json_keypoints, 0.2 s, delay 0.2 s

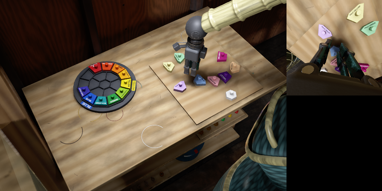R 648 -314 103, 0 1 -100, 46 -89 0, 28. Base. Camera 37 391 1188, 47 -34 -81, -63 -78 -4
{"arm": {"points": [647.6, -314.4, 222.9, 636.9, -292.6, 102.9, 659.0, -334.9, 102.8]}, "base": [0.0, 0.0, 0.000]}

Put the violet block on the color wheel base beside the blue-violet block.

{"arm": {"points": [595.0, -401.1, 218.7, 583.6, -380.3, 98.7, 605.8, -422.5, 98.8]}}
